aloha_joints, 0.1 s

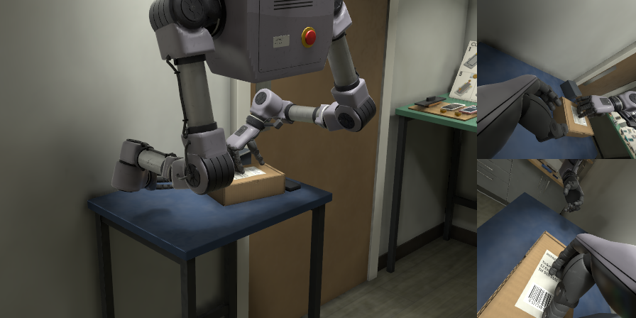R joints -10 25 95 -121 77 98, 326 -219 80, -1 -4 -100, 21 98 -4, 63, tips 9 -28 115, 21 49 125, 5 52 123, -11 52 120, -36 84 109. L joints -20 -1 109 71 -68 12, 312 28 141, -24 -96 -17, -95 19 26, 36, tips 15 -21 125, 23 -72 126, 5 -72 125, -13 -72 122, -33 -72 110. Torso joints 645. Base. Camera -1146 1102 796, 71 -63 -33, -66 -75 0
[-0.352, -0.017, 1.899, 1.245, -1.184, 0.208, 0.37, 0.015, -0.021, 0.125, 0.023, -0.072, 0.126, 0.005, -0.072, 0.125, -0.013, -0.072, 0.122, -0.033, -0.072, 0.110, -0.182, 0.433, 1.650, -2.107, 1.340, 1.713, 0.66, 0.009, -0.028, 0.115, 0.021, 0.049, 0.125, 0.005, 0.052, 0.123, -0.011, 0.052, 0.120, -0.036, 0.084, 0.109, 0.645, 0.000, 0.000, 0.000]

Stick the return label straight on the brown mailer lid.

[-0.355, -0.021, 1.901, 1.242, -1.186, 0.208, 0.37, 0.015, -0.021, 0.125, 0.023, -0.072, 0.125, 0.005, -0.072, 0.125, -0.013, -0.071, 0.121, -0.033, -0.073, 0.110, -0.187, 0.435, 1.641, -2.110, 1.332, 1.703, 0.65, 0.009, -0.029, 0.115, 0.021, 0.046, 0.124, 0.005, 0.051, 0.124, -0.011, 0.052, 0.120, -0.036, 0.084, 0.109, 0.645, 0.000, 0.000, 0.000]
